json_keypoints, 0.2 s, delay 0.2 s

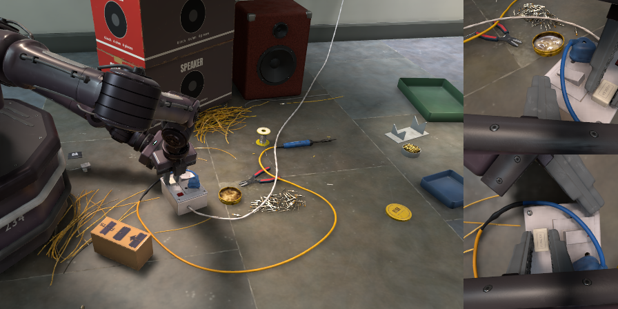R 395 -355 71, 16 30 -94, 89 -46 1, 19. L 466 -342 68, 26 -86 -44, -96 -19 -18, 0. Camera -327 -1000 798, 71 44 -56, 54 -84 3
{"right": {"points": [375.7, -390.7, 184.2, 377.8, -345.7, 71.2, 412.7, -363.6, 71.6]}, "left": {"points": [435.1, -239.1, 120.5, 456.2, -344.4, 66.0, 475.5, -340.5, 69.7]}}

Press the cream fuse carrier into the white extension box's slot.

{"right": {"points": [373.8, -394.0, 197.9, 370.1, -346.2, 84.9, 416.1, -369.8, 85.2]}, "left": {"points": [434.9, -236.1, 122.5, 456.0, -340.6, 66.3, 475.7, -336.6, 70.1]}}
